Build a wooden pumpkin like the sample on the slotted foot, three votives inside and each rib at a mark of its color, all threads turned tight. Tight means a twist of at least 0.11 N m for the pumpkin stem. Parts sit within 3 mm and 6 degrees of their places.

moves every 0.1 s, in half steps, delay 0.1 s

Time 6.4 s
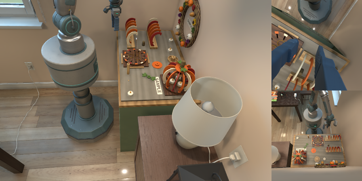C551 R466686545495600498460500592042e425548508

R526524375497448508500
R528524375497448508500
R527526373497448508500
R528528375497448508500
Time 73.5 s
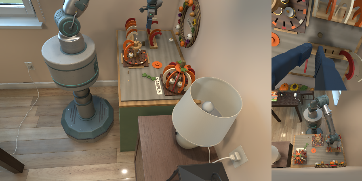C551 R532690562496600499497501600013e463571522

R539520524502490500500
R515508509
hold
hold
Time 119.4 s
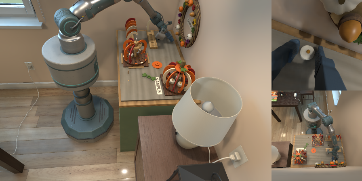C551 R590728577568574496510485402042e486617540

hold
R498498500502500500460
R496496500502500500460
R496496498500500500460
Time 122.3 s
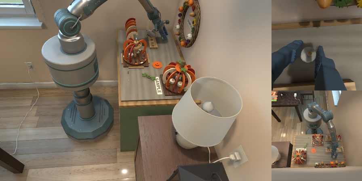C551 R572723574552586503472520406034e481602537

R459490452540564538500
R454488444536574539500
R452488439534582539500
R451488437532588535500
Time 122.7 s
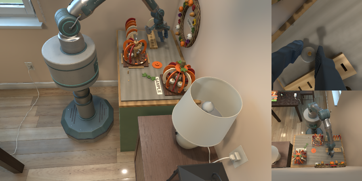C551 R563721563529595507424528442034e482595528

R451488437527590531500
R453486436525590528500
R453486436523590524500
R453488436526588523500
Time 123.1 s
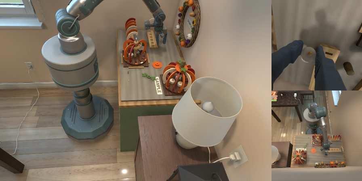C551 R554718550514598513401513508034e482589519

R454490438530588523500
R456488438533588529500
R454488440534586537500
R454490440535584545500
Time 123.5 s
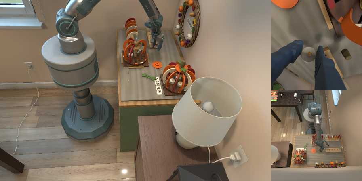C551 R544716537507596528428486568034e480582507

R454490440531584551500
R452490441524580560500
R450490441519578564500
R452492441511576567500
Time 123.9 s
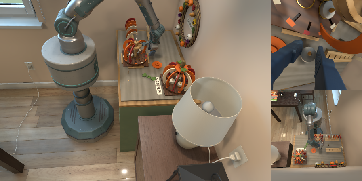C551 R534715524493588547493453588034e482581493

R452492441505572570500
R452496443499568572500
R456498446497562569500
R464502457496548557500
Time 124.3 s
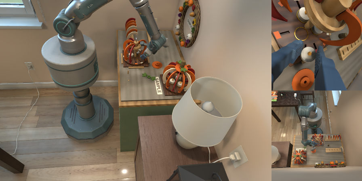C551 R525713512477579558561465571034e484585481

R473504471496534541500
R481506490496518522500
R485508508
R480508522
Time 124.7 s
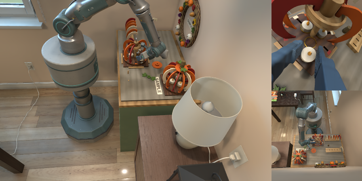C551 R520715506470573562581485556034e486589474

R477508528
R473508533
R473508533
R479510526
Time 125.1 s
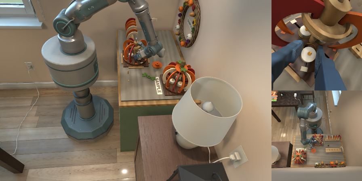C551 R515717513470573561581485557034e486588477

R485512516
R491508509
hold
hold
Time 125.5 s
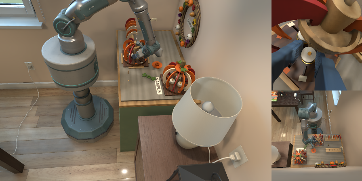C551 R512719516470573561581485557034e487588480

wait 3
R498498504
hold
hold
R500498500
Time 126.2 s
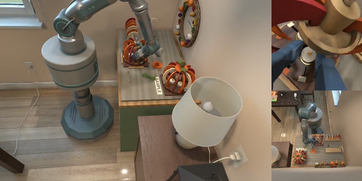C551 R512719516470573561581485557034e487588480

hold
hold
R500498502
R504498502
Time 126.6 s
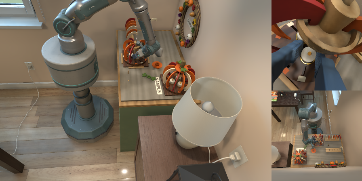C551 R513719516470573561581485557034e487589480

hold
R500498500
R498502500
R498504500
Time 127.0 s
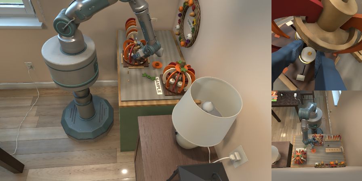C551 R514720516470573561581485557034e487589480

R498506500
R498506500
hold
hold
